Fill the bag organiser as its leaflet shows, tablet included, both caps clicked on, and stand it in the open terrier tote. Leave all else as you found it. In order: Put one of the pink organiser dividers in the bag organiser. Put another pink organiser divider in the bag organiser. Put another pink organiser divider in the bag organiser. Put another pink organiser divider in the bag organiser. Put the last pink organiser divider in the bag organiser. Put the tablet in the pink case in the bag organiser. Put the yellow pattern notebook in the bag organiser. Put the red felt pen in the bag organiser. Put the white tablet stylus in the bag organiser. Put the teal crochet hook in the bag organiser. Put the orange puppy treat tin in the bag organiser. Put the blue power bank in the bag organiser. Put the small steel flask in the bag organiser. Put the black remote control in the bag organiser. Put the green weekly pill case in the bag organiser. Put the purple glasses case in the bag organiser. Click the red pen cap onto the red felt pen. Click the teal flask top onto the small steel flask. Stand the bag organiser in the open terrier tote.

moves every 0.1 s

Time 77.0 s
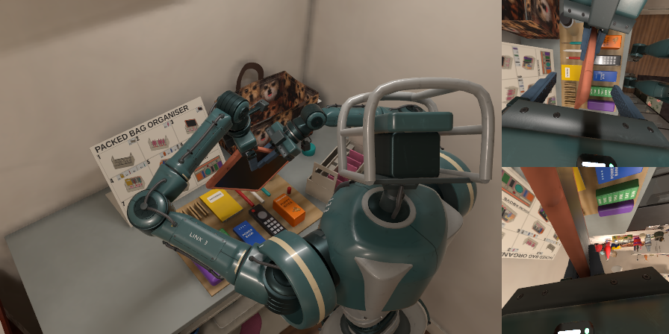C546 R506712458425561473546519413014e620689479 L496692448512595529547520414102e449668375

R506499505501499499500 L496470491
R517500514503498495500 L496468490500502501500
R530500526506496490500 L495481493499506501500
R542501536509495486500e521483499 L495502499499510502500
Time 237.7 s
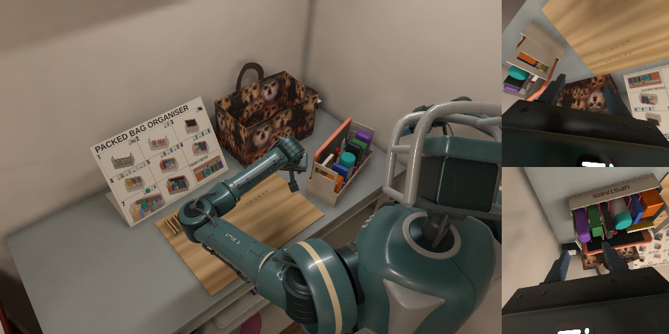C546 R629718502447574542438500422060e698678420 L530726464504586550400499509071e471689387

hold
hold
hold
hold
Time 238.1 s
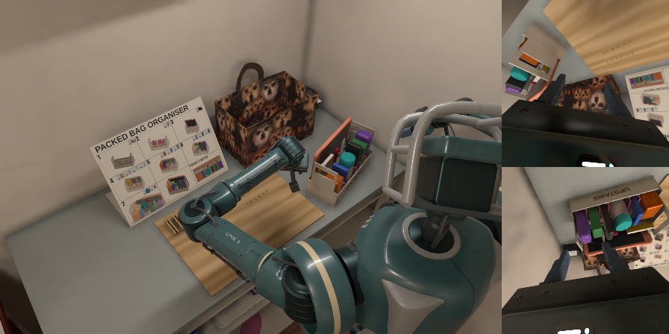C546 R628718503448574542438500422060e699678418 L530726464504586550400500509071e472689387

hold
hold
R498501502500500500460 L501500501500499500460
R490503511500500500460 L509500504502492501460
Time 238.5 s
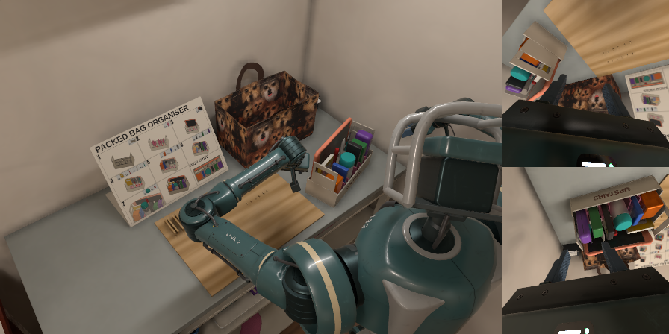C546 R628718503448574542438500422055e699678418 L530726464503586551400500508063e472689387

R480507522500500500460 L519501508503484501460
R468512536500500500467 L530502512505476502460
R461515546 L536502514506469503467
R457515549 L540501514506466503500
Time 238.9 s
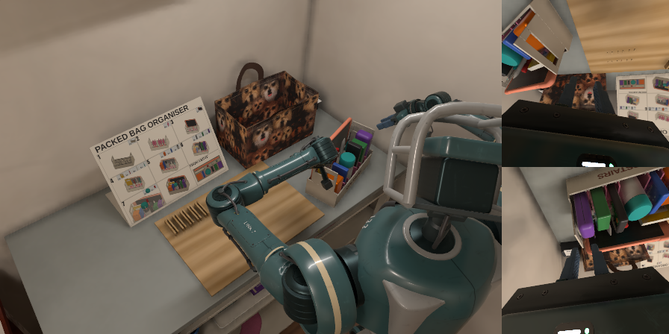C546 R614723519447574541438499422019e687682432 L543727469481582554404497471027e486690399

R458515548e445508539 L541500514507466503500
R466512539 L541501513507467503500
R476507528501500500500 L539501512507468503500e576495519
R488503514 L533501508506473502500
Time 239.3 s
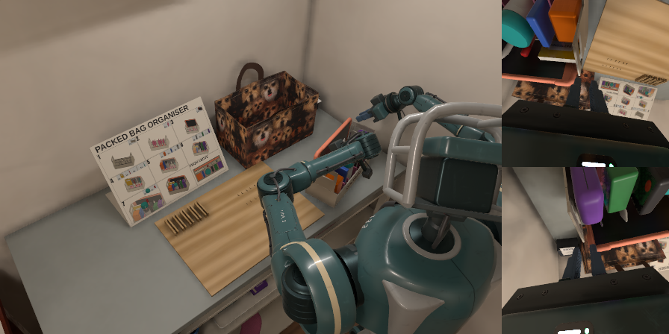C546 R601728534447574541438499421018e667685445 L560727474454576546429498430017e517691410

R496501505 L524499506504481502500
L512500503502490501500
L504500501
hold
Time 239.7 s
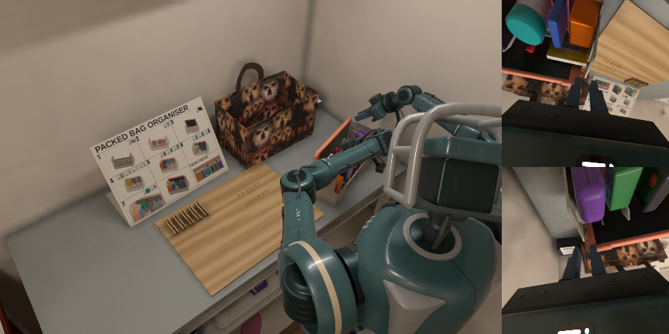C546 R601728534447574542438500422018e665685445 L564727475447574541439500421017e531689411

hold
R501507501500499500500 L498507500500500499500
R501514502 L497514500500499499500
R500519502 L497518500
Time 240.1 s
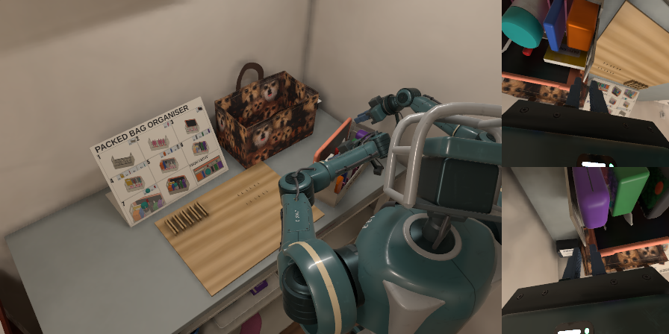C546 R601731535447574541439500421018e665687445 L563731475447574541439500421017e530691411

R499518501 L499518500500499500500
R500518500 L500518500
R500516500 L501516500
R500510500 L500510500
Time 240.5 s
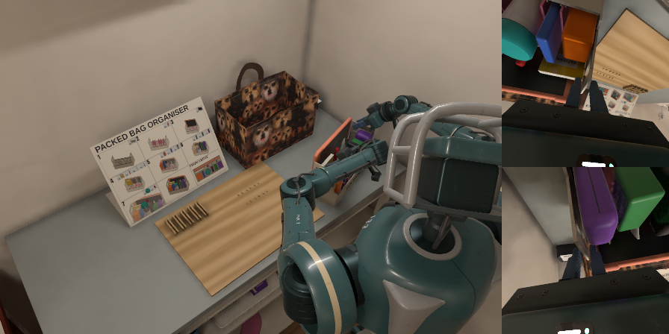C546 R601739535447574541439500421018e663690445 L563738475447574541440500420017e531695410

hold
hold
hold
R500500500500500499483 L500500500500500500483
hold
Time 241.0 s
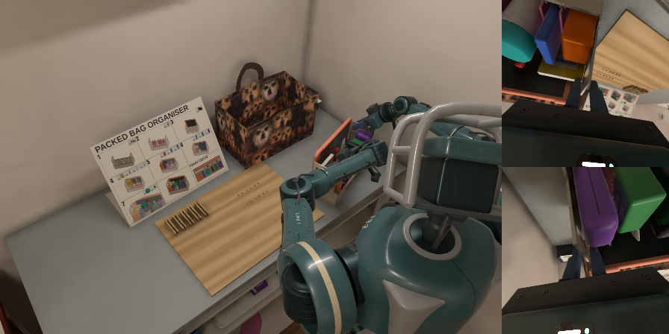C546 R601739535447574541439500421014e663691445 L563738475447574541440500420015e531695410

R500500500
hold
hold
hold
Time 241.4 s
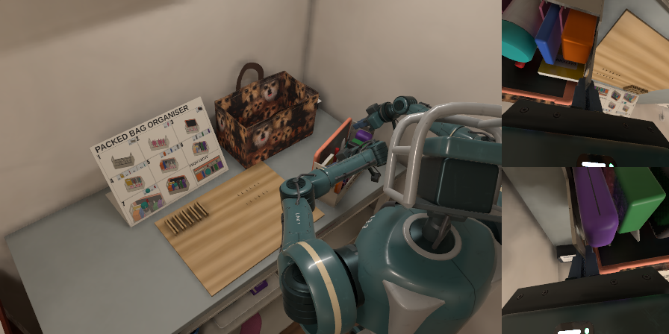C546 R601739535447574541439500421004e663691445 L563738475447574541440500420003e531695410

R500499500 L500499500
R500494500 L500494500
R500489500 L500489500
R500483500 L500483500
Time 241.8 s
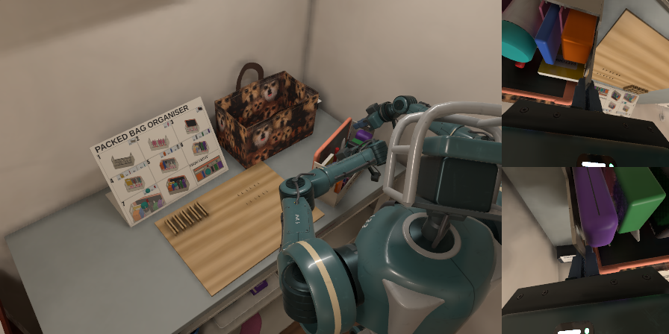C546 R601738535448575540438499421004e663690445 L563738476447575540439500421003e531695410

R500478500 L500480499
R500479499 L501478498
R501481499 L501481498
R501486499 L501487498
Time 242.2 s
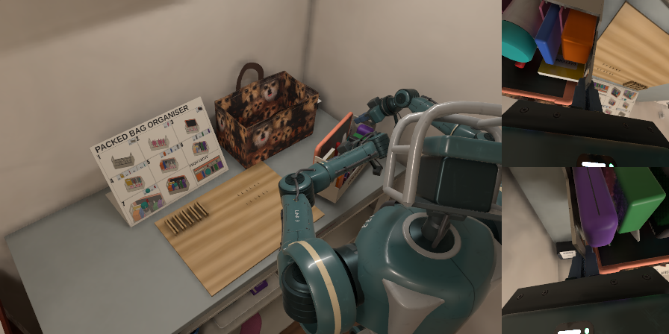C546 R601732535447575540439499421004e664687446 L563731476447575540440500420003e531692411

R501492499
L500496498
hold
R501494499 L500494499
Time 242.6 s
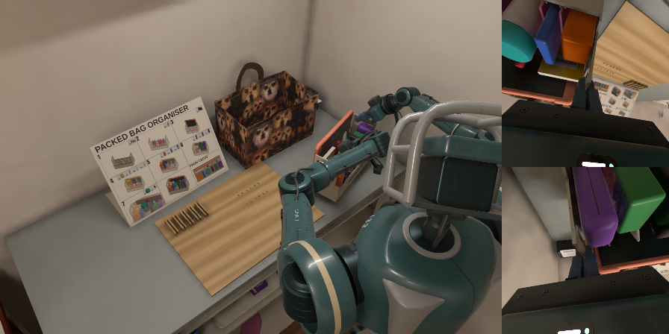C546 R601731535447575541439500421004e664687446 L563730476447575540440500420003e531691411

R500483499501501501500 L497483499501501501500
R498469499501502501500 L494470501501502501500e491483503
R497455499501502501500 L491457502501503500500e487475504
R497449499501503500500 L489451503501503500500e486466504
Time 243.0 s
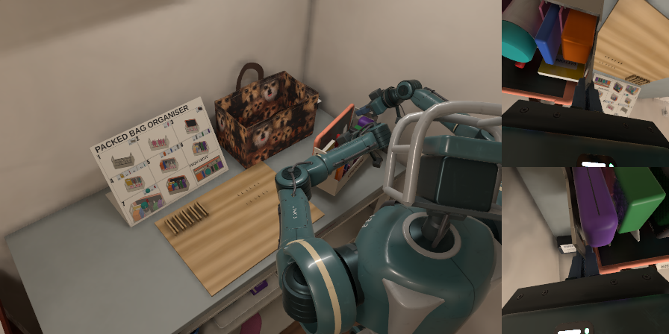C546 R601721535448575542437499423004e665683446 L561720477448575541437500422003e528686412

R496446499501503501500 L488448504501504501500e484455503
R495446500502503501500 L487447504501504501500e486447500
R495445499502503501500e495476502 L488447503501504501500e488451497
R495445499502503501500e494475502 L488447503501504501500e490456494
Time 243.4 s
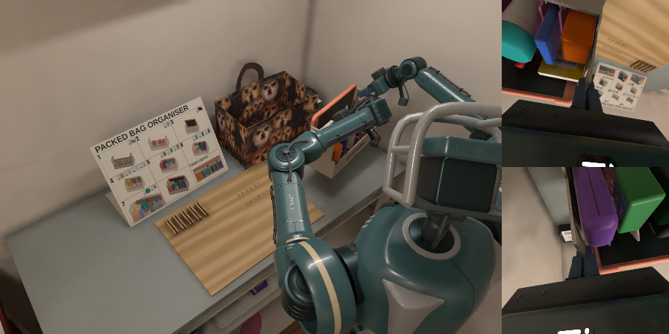C546 R599701535451575544433500426004e663674447 L556700479451575544433500426003e522667412

R495446499502504501500e492475502 L485447505501505501500e490465494
R493448499501506501500e489477502 L481449507501506501500e488472493
R490450498501508501500e486476502 L475451511501508500500e483477492
R487452498502510501500e484476501 L469453514501510501500e479479490
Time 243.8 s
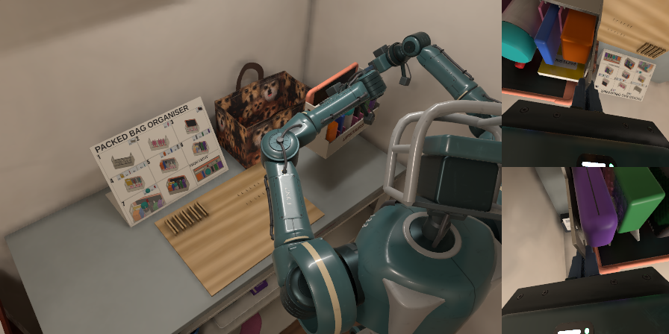C546 R596681535455575549426500432004e658663448 L548680483455575549427500432003e516655409

R482456496502512501500e482477501 L461457519501512501500e476483489
R479461495502514501500e479478500 L455462523501514500500e473488490
R475468494502516501500e477479500 L451469527501516500500
R472474493502516501500e475482499 L450475528501517500500
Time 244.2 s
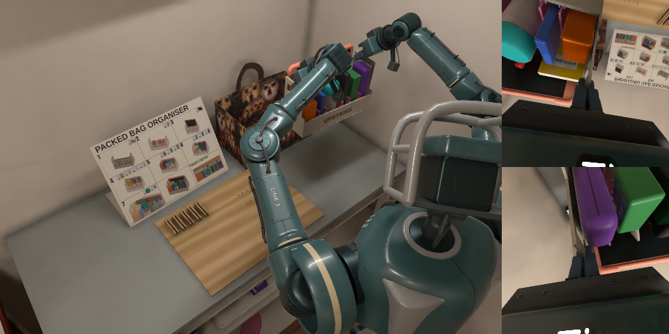C546 R588666534467575557413500450004e648654448 L530666493466574558414501449003e505650405

R475482492502514501500e477486499 L457482525501515500500
R480487492502511501500e481490499 L467488520500511500500
R489492494502505501500e491495499 L484492510500506501500
Re498497500 L496495502
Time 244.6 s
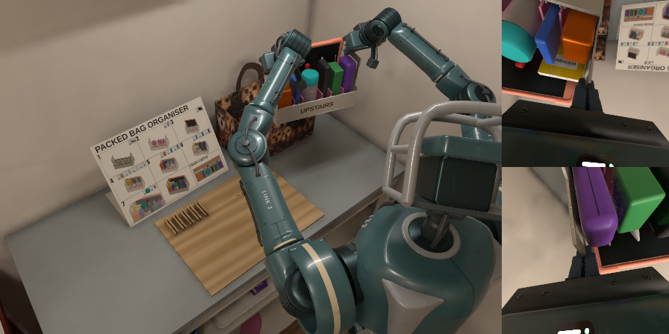C546 R579662533478575563406500466004e639649448 L515661502477574563406501465003e500650404

hold
L503497498500499500500
hold
B502497503
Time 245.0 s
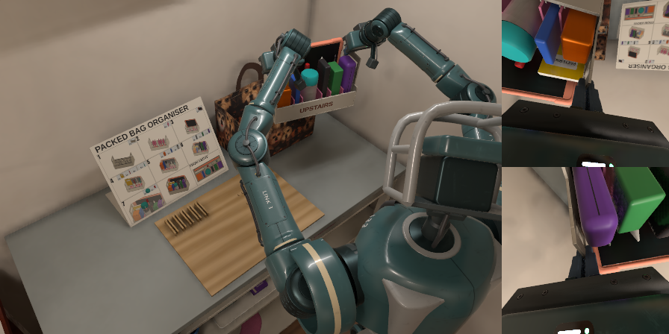C546 R579662533478574563406500467004e640649448 L515661502477574563406501465003e500650404

B505492507
L503497498 B509486513
B513481518
B517476522
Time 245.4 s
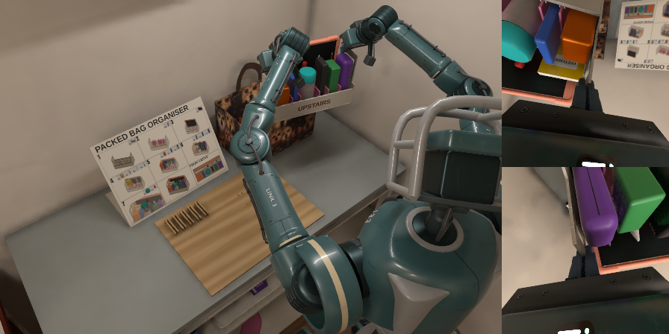C546 R577661537476574562407500463004e640649455 L513661505475574563407501462003e502650406

B519472526
B521469529
B523466532
B525464534
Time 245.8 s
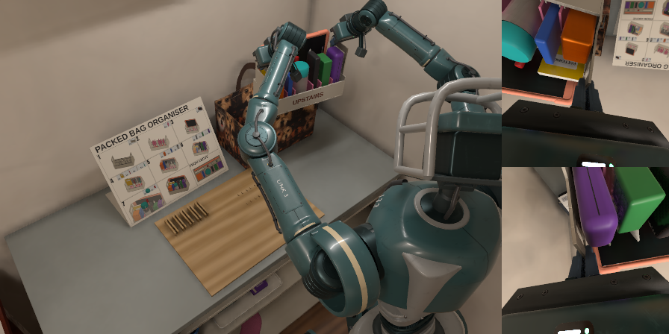C546 R569661549471574560410500456004e639649471 L509661511470574560411501455003e506650411

B525463535
B525464534
B524465533
B523466532
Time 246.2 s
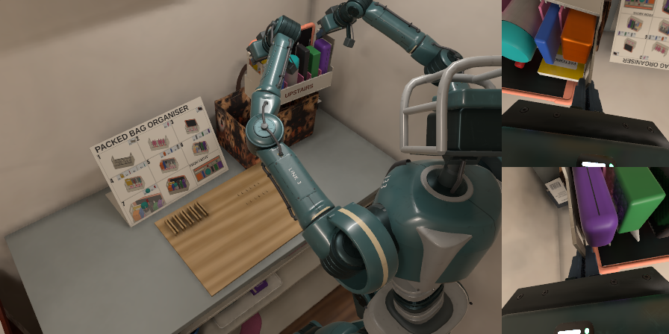C546 R559662561465574557415500447004e636649491 L503661518464574557416501446003e510650418

B521469530
B519472526
B516477522
B512481518
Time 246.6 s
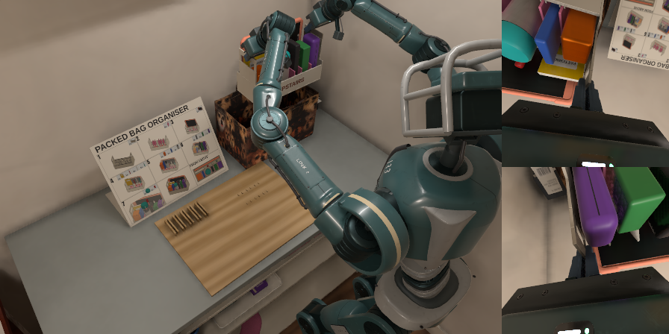C546 R550662571460574554420500441004e633649507 L497661523460574554420501440003e512650424

B509487513
B505492507
hold
hold
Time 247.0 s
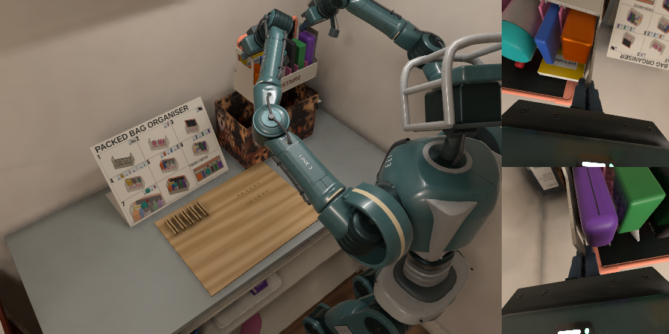C546 R547662574459574553421500439004e631649512 L496661524458574553422501438003e513650426

hold
hold
hold
hold
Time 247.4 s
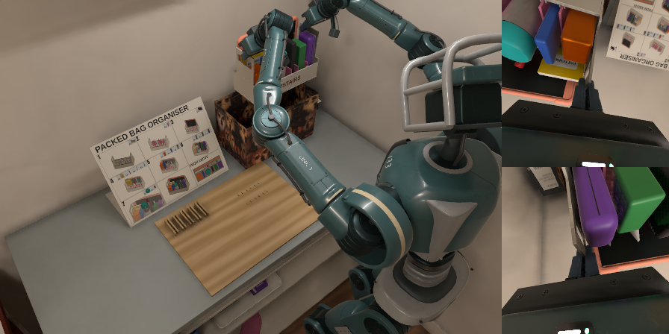C546 R548662573459574553421500439004e631649511 L496661524458574553422501438003e513650426

hold
R501508501501500500500 L501508502500500500500
R500521506 L499520507
R498532511500500500500 L498531511
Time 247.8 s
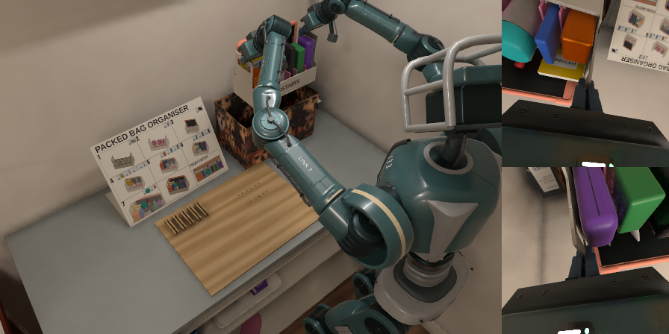C546 R547668575460575553421500439004e631652512 L495668526459574553421501438003e513653426

R497532512 L497532512500500500500
R497529509 L497529510
R496525507 L496525508
R495522506 L496522506
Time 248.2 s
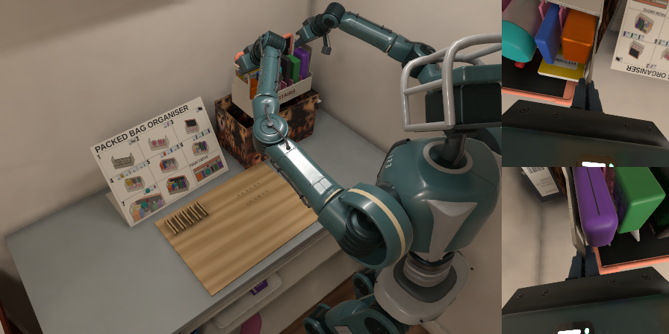C546 R545682580460575553420500440004e630659514 L493681531459574553421500438003e514660429

R495522505 L496522505
R496525504e497510501 L497525505
R497530502e499513502 L497530504
R498534501e499516503 L499534502
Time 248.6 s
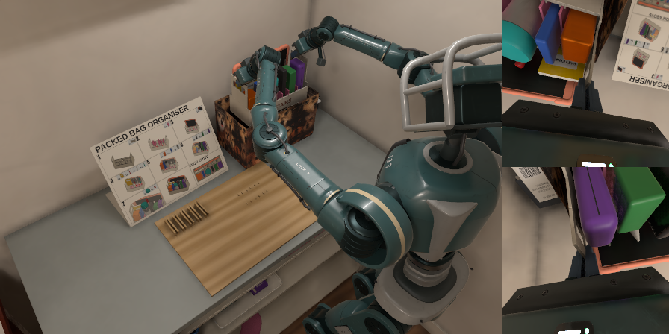C546 R543695583460575553420500440004e628664514 L491695534459574553421501439003e514667431

R499535499e502517503 L500534500
R501534497 L501534498
R501534496 L502533498e497515498
R501534497 L502534498e499516499
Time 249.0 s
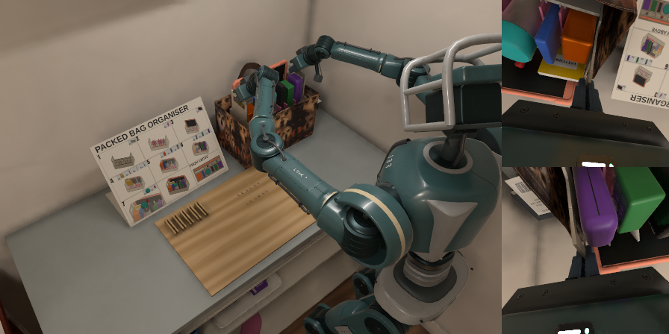C546 R543711584460574554420500440004e629672515 L490711535459574553421500439003e512675430

R500534497 L501534499e501516500
R501535497 L502534499e502516500
R500534497 L501533498
R500529497 L502528499
